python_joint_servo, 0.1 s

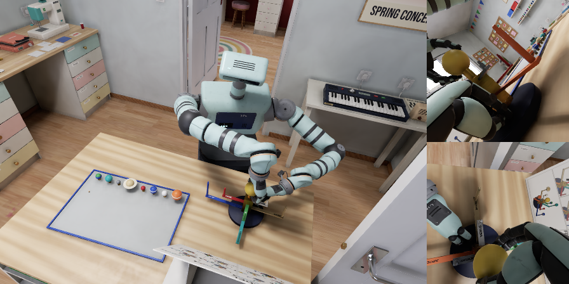R joints 128 30 -89 57 153 -112 74, 559 11 154, -56 -16 -81, 78 23 -58, 44, tips 13 10 105, 21 66 106, 5 66 105. L joints 59 60 -41 113 99 -34 -11, 536 59 28, 22 -51 -83, -32 77 -56, 0, tips 13 -43 99, 23 -41 105, 4 -40 103. Torso joints 133. Base. Camera 1120 -212 888, -74 9 -67, 6 100 7
right.servo_j([2.240, 0.517, -1.561, 0.995, 2.662, -1.960, 1.297])
right.gripper.move(0.044)
right.move_thumb(0.013, 0.010, 0.105)
right.move_index(0.021, 0.066, 0.106)
right.move_middle(0.005, 0.066, 0.105)
left.servo_j([1.022, 1.052, -0.722, 1.977, 1.736, -0.592, -0.186])
left.gripper.move(0.000)
left.move_thumb(0.013, -0.043, 0.099)
left.move_index(0.023, -0.041, 0.105)
left.move_middle(0.004, -0.040, 0.103)
torso.move(0.133)
base.move(0.000, 0.000, 0.000)

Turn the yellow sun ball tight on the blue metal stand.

right.servo_j([2.278, 0.569, -1.626, 1.059, 2.693, -1.931, 1.736])
right.gripper.move(0.029)
right.move_thumb(0.011, 0.021, 0.104)
right.move_index(0.019, 0.060, 0.105)
right.move_middle(0.005, 0.061, 0.104)
left.servo_j([1.022, 1.046, -0.729, 1.969, 1.733, -0.596, -0.187])
left.move_thumb(0.009, -0.037, 0.100)
left.move_index(0.023, -0.042, 0.106)
left.move_middle(0.004, -0.041, 0.105)
torso.move(0.131)
